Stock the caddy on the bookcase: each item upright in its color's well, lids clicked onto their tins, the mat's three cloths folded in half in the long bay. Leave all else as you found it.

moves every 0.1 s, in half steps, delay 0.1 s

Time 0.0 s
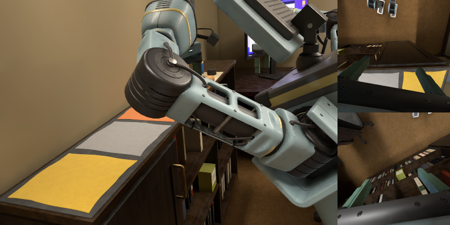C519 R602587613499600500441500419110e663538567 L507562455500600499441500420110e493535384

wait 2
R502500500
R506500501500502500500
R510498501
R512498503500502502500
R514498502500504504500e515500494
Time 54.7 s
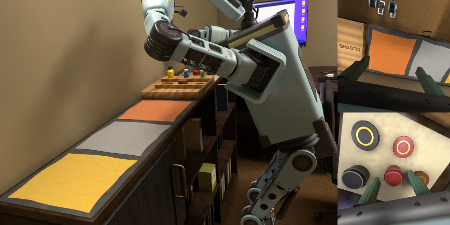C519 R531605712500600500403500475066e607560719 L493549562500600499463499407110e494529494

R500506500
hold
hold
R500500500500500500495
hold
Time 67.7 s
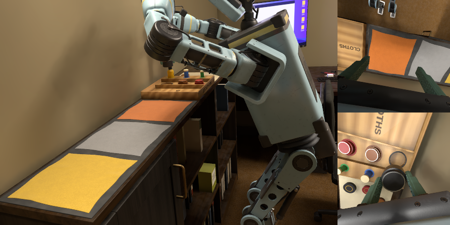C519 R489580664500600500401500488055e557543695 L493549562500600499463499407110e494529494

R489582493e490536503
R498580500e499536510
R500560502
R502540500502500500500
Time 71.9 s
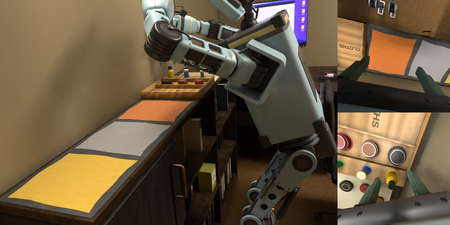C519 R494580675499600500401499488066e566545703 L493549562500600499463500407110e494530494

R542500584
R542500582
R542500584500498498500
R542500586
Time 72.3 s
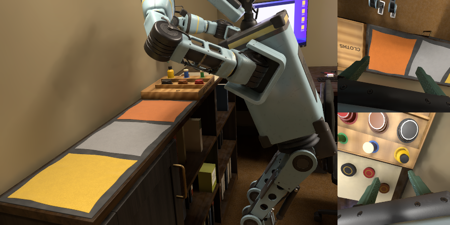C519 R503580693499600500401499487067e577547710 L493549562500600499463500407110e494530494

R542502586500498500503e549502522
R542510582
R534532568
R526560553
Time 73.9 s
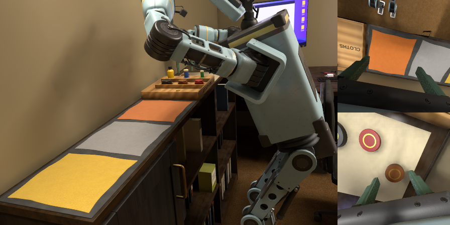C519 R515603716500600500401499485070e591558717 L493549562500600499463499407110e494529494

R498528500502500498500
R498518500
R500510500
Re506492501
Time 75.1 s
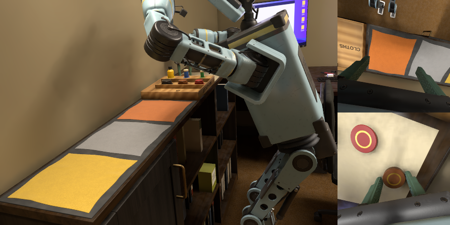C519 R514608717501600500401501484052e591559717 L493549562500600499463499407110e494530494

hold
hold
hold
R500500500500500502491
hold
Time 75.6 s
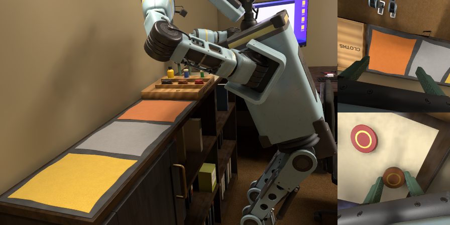C519 R514608717500600500401500484050e591559717 L493549562500600499463499407110e494530494

hold
R502484498
R504466498500502498500
R506442497
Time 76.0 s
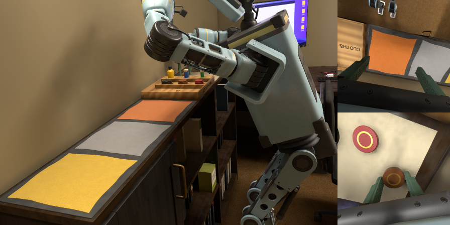C519 R515605716500600500401500484050e592557717 L493549562500600499463499407110e494530494

R507426495
R506418483
R502426466
R497446442
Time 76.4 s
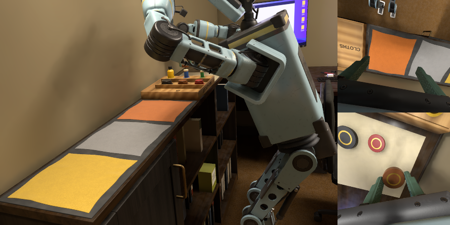C519 R516589713500600500401500485050e591552716 L493549562500600499463499407110e494530494

R493470424e483482492
R492488414498500500500e477486491
R490494413e477492491
R490498411e470488487
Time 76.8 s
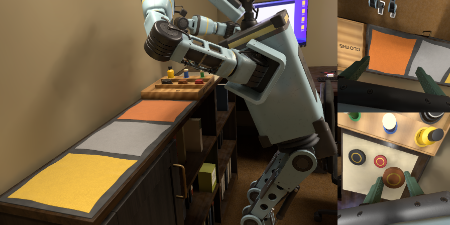C519 R514584695500600500401500485050e586549714 L493549562500600499463499407110e494529494

R490500411
R490498411
R490498413
R490496413
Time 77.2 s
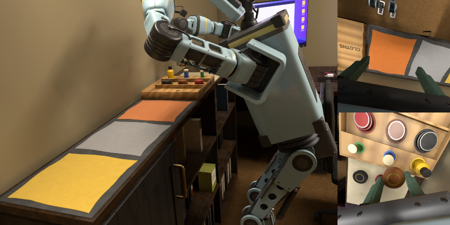C519 R512584676500600500401500485050e578547710 L493549562500600499463499407110e494529494

R490498413
R490506415
R491518421e459492473
R494542446
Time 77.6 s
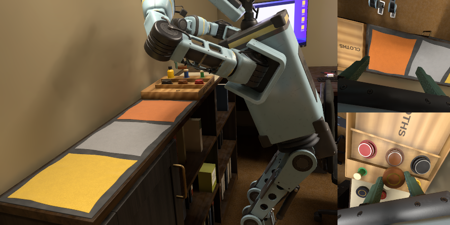C519 R509586658500600500401500485050e568546705 L493549562500600499463499407110e494529494

R495560476
R497556494
R498538500
R500518502
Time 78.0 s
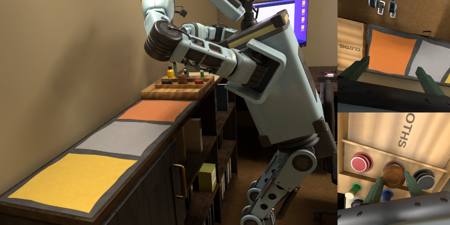C519 R509596655500600499401500485050e567550705 L493549562500600499463499407110e494529494

hold
hold
hold
R500502500
R500504500
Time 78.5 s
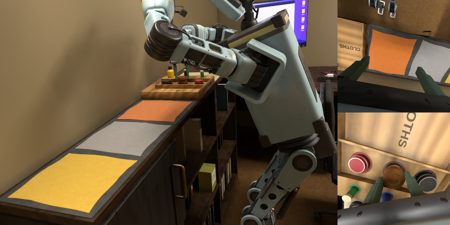C519 R509597655500600499401500485050e567551705 L493549562500600499463499407110e494529494

R500508500
R500510500
R500510500
R500510500
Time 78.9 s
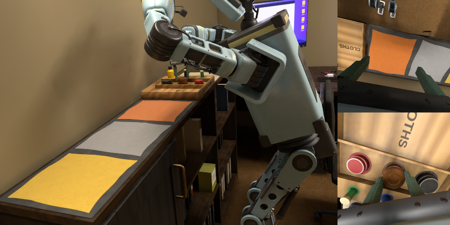C519 R509599655500600499401500485050e567552705 L493549562500600499463499407110e494529494

R500512500
R500510500
R500508500
R500500500
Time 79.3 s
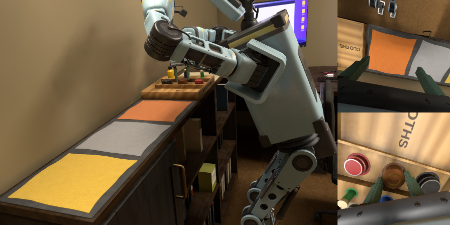C519 R509600655500600500401500485050e567552705 L493549562500600499463499407110e494529494

hold
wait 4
R500502500
R500508500
R500514500
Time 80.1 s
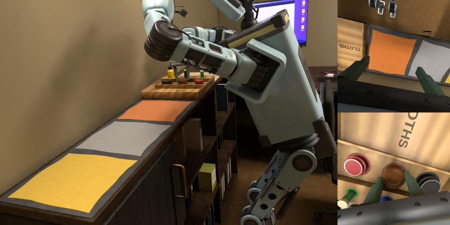C519 R509600655500600500401500485050e567552705 L493549562500600499463499407110e494529494

R500518500
R500524500
R500526500
hold
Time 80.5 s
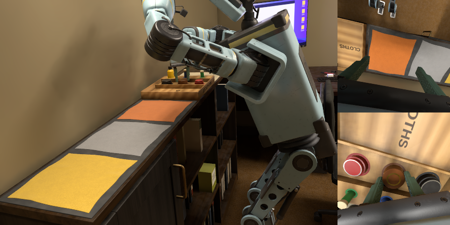C519 R509601654500600500401499485050e567553705 L493549562500600499463499407110e494529494

R500526500
R500526500
R500526502
R500526502
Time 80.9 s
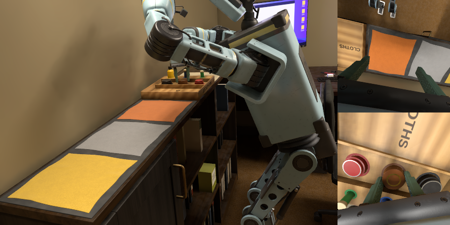C519 R509601654500600499401499485050e567553705 L493549562500600499463499407110e494529494

hold
R500526502
hold
hold
R500522502
R500520502
R500516502
R500514502
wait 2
R500508502
R500504502
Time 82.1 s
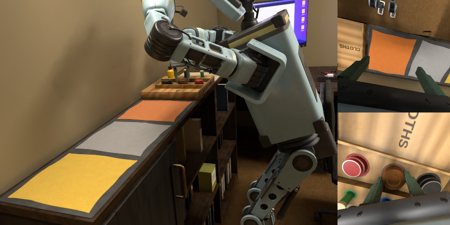C519 R509602654500600499401500485050e567553705 L493549562500600499463499407110e494529494

R500500500
R500496500
R500494500
hold
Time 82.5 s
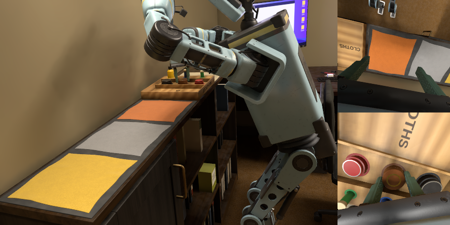C519 R509601655500600499401500485050e567553705 L493549562500600499463499407110e494529494

hold
hold
R500504500
R500506500
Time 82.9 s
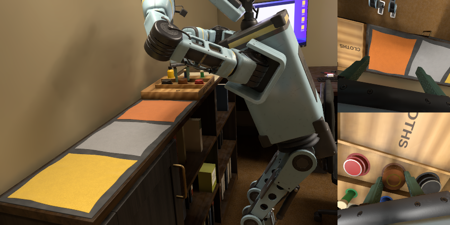C519 R509601654500600499401500485050e567553705 L493548562500600499463499407110e494529494

hold
hold
hold
R500502500500500500510
hold
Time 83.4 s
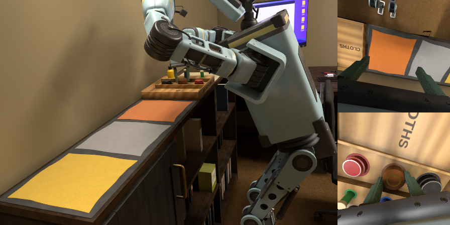C519 R509602654500600499401500485050e567553705 L493549562500600499463499407110e494529494

hold
hold
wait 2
R500486500
R500468500
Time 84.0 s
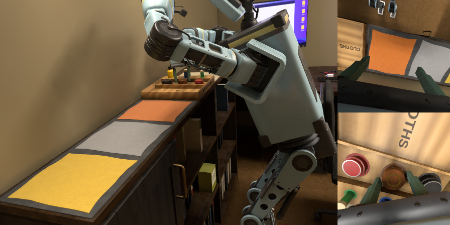C519 R509601654500600499401500485060e567553705 L493549562500600499463499407110e494529494

R500448500
R500436504502500500500
R506436517
R514448535500498500500
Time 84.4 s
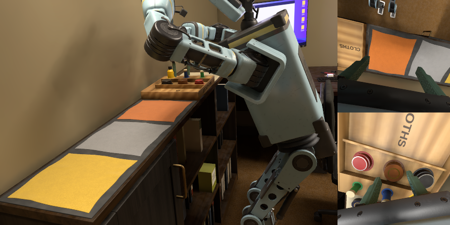C519 R509590655500600500401500484060e567548705 L493549562500600499463499407110e494529494

R522470554e543486523
R528490567500496500503e554496530
R530500571e556510532
R530504571500496498500
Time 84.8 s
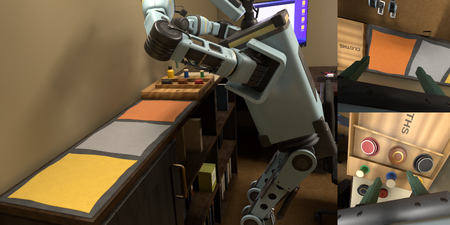C519 R514584667500600500402500482063e578547710 L493549562500600499463499407110e494529494

R530502571500494500500
R530504571
R530502571502496500500
R530504571502496498500
